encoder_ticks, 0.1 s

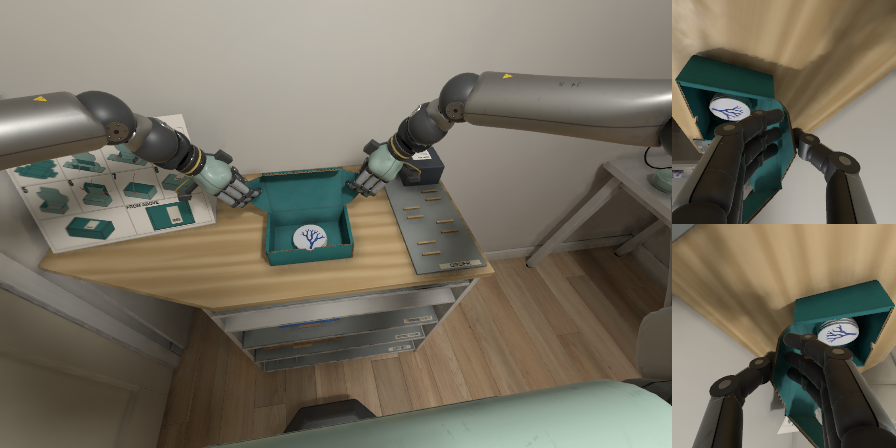R joints 106 45 -114 97 -42 13 -17, 644 -142 147, 29 48 -83, -94 31 -15, 4, tips 0 -14 145, 23 9 147, 0 8 147, -23 10 147. L joints 109 43 -118 95 -40 16 -16, 649 136 149, 27 -49 -83, 95 29 14, 6, tips 0 15 144, 23 -9 147, 0 -9 147, -23 -13 146. Torso joints 728. Base. Head -8 50. Camera 132 -11 610, 63 -9 -77, -14 -99 0
3256,2564,753,3147,1571,2195,1854,4,0,-14,145,23,9,147,0,8,147,-23,10,147,3283,2537,710,3125,1598,2231,1861,6,0,15,144,23,-9,147,0,-9,147,-23,-13,146,728,0,0,2048,1956,2616

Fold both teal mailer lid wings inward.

3256,2564,752,3147,1572,2195,1854,2,0,-13,145,23,8,147,0,7,147,-23,9,147,3283,2537,710,3125,1598,2231,1861,0,0,11,144,23,-4,147,0,-4,147,-23,-9,146,728,0,0,2048,1957,2616
